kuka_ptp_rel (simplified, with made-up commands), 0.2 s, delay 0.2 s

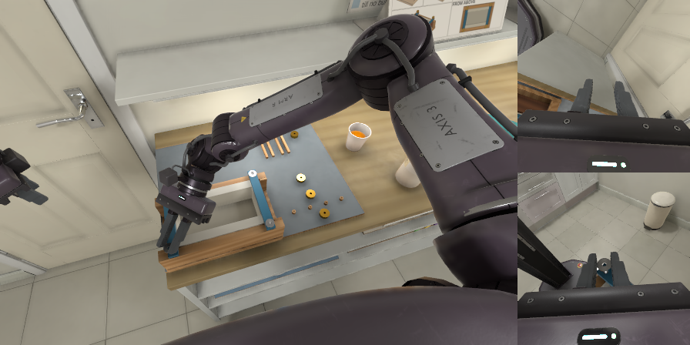R joints 96 12 -129 87 -8 52 -125, 362 112 140, -60 59 -54, 70 71 0, 19. L joints 110 63 -112 95 -77 3 63, 528 361 200, 17 0 -99, 85 51 14, 32. Torso joints 817. Base. Head -16 54. Camera 127 -18 659, 56 -16 -81, -28 -96 0

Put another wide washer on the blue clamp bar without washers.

R: PTP_REL {A1 -0.53, A2 -0.28, A3 -0.26, A4 -0.52, A5 0.13, A6 -0.06, A7 -0.31}
R: GRIP(17.1)
